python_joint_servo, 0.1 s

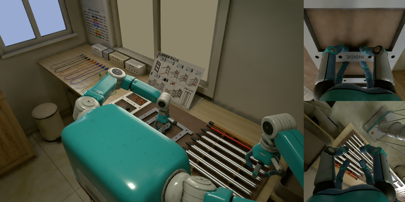R joints 55 90 -28 128 110 -103 -34, 323 -358 280, 0 0 -100, 0 100 0, 40, tips 0 -27 123, 27 0 123, 0 27 123, -27 0 123. L joints 76 49 -89 100 -98 70 -72, 446 195 30, 0 1 -100, -76 -65 0, 40, tips 0 26 123, 26 0 122, 0 -28 123, -27 0 123. Torso joints 446. Base. Camera -252 -414 946, 56 56 -61, 69 -72 -3
right.servo_j([0.962, 1.570, -0.493, 2.231, 1.914, -1.804, -0.596])
right.gripper.move(0.040)
right.move_thumb(0.000, -0.027, 0.123)
right.move_index(0.027, 0.000, 0.123)
right.move_middle(0.000, 0.027, 0.123)
right.move_ring(-0.027, 0.000, 0.123)
left.servo_j([1.328, 0.853, -1.550, 1.746, -1.704, 1.222, -1.256])
left.gripper.move(0.040)
left.move_thumb(0.000, 0.026, 0.123)
left.move_index(0.026, 0.000, 0.122)
left.move_middle(0.000, -0.028, 0.123)
left.move_ring(-0.027, 0.000, 0.123)
torso.move(0.446)
base.move(0.000, 0.000, 0.000)

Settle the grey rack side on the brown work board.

right.gripper.move(0.041)
right.move_thumb(0.000, -0.026, 0.122)
left.servo_j([1.328, 0.855, -1.549, 1.750, -1.701, 1.223, -1.254])
left.gripper.move(0.024)
left.move_thumb(0.000, -0.002, 0.106)
left.move_index(-0.010, 0.001, 0.098)
left.move_middle(0.000, 0.007, 0.102)
left.move_ring(0.012, 0.001, 0.097)
